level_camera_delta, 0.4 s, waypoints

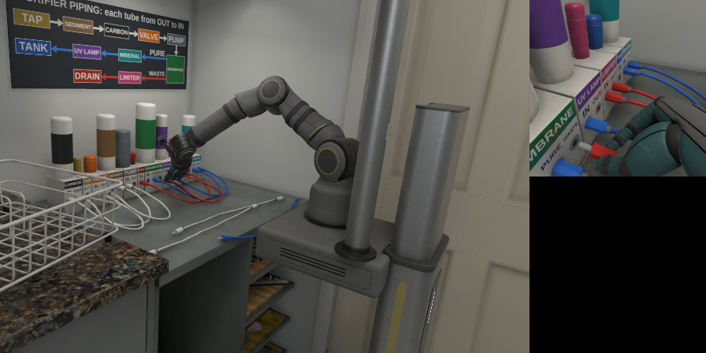R -286 395 1345, -61 75 26, 52 14 84, 3, tips 13 28 105, 13 49 106, 6 39 52. Base. Camera 447, 2 26 97, 100 -9 0

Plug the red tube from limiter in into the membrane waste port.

R492500504500502500497t502519493i503482493m500499501 B500500500
